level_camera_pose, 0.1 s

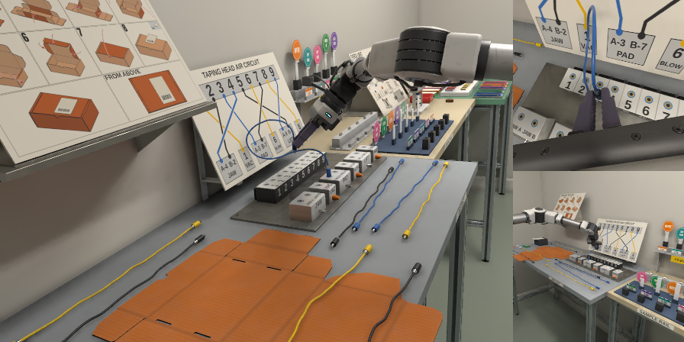R 80 323 1230, -70 71 0, -1 -1 100, 10. Base. Camera 458, -3 30 95, 100 9 0
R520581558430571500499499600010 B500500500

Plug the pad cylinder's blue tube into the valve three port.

R520583558430571501500499600000
